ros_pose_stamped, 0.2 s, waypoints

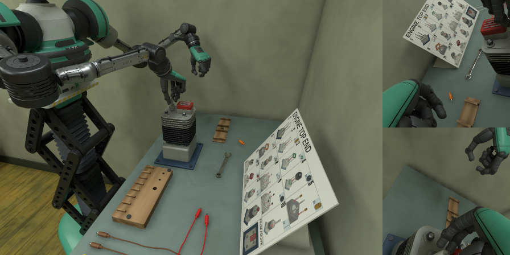R 446 66 255, 0 -1 -100, 23 97 -1, 17, tips 15 31 124, 23 63 125, 6 63 125, -10 40 66, -21 40 59. L 491 311 278, -1 2 -100, -77 64 2, 10, tips 18 -29 106, 18 -64 108, 7 -44 74, -10 -40 66, -21 -39 59. Base. Camera 747 -676 582, -25 83 -49, 96 28 -1
right_pose: {position: {x: 0.4456, y: 0.0662, z: 0.2550}, orientation: {x: 0.115, y: 0.993, z: -0.005, w: 0.001}}
right_gripper: {position: 0.0170}
right_thumb: {thumb_x: 0.0149, thumb_y: 0.0309, thumb_z: 0.1238}
right_index: {index_x: 0.0233, index_y: 0.0628, index_z: 0.1252}
right_middle: {middle_x: 0.0057, middle_y: 0.0630, middle_z: 0.1248}
right_ring: {ring_x: -0.0098, ring_y: 0.0405, ring_z: 0.0661}
right_little: {little_x: -0.0211, little_y: 0.0396, little_z: 0.0591}
left_pose: {position: {x: 0.4906, y: 0.3107, z: 0.2780}, orientation: {x: -0.425, y: 0.905, z: 0.010, w: 0.000}}
left_gripper: {position: 0.0098}
left_thumb: {thumb_x: 0.0176, thumb_y: -0.0292, thumb_z: 0.1064}
left_index: {index_x: 0.0175, index_y: -0.0644, index_z: 0.1080}
left_middle: {middle_x: 0.0065, middle_y: -0.0435, middle_z: 0.0738}
left_ring: {ring_x: -0.0100, ring_y: -0.0400, ring_z: 0.0658}
left_little: {little_x: -0.0214, little_y: -0.0389, little_z: 0.0593}
base: {forward: 0.0000, left: 0.0000, turn_left: 0.000}

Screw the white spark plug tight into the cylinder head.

right_pose: {position: {x: 0.4458, y: 0.0665, z: 0.2545}, orientation: {x: -0.112, y: 0.994, z: -0.004, w: 0.002}}
right_gripper: {position: 0.0173}
right_thumb: {thumb_x: 0.0149, thumb_y: 0.0310, thumb_z: 0.1238}
right_index: {index_x: 0.0233, index_y: 0.0626, index_z: 0.1252}
right_middle: {middle_x: 0.0057, middle_y: 0.0629, middle_z: 0.1248}
right_ring: {ring_x: -0.0099, ring_y: 0.0405, ring_z: 0.0654}
right_little: {little_x: -0.0212, little_y: 0.0388, little_z: 0.0598}
left_pose: {position: {x: 0.4907, y: 0.3106, z: 0.2779}, orientation: {x: -0.424, y: 0.905, z: 0.010, w: 0.000}}
left_gripper: {position: 0.0100}
left_thumb: {thumb_x: 0.0176, thumb_y: -0.0286, thumb_z: 0.1064}
left_index: {index_x: 0.0173, index_y: -0.0642, index_z: 0.1079}
left_middle: {middle_x: 0.0065, middle_y: -0.0436, middle_z: 0.0740}
left_ring: {ring_x: -0.0100, ring_y: -0.0401, ring_z: 0.0658}
left_little: {little_x: -0.0213, little_y: -0.0389, little_z: 0.0593}
base: {forward: -0.0001, left: -0.0001, turn_left: 0.000}
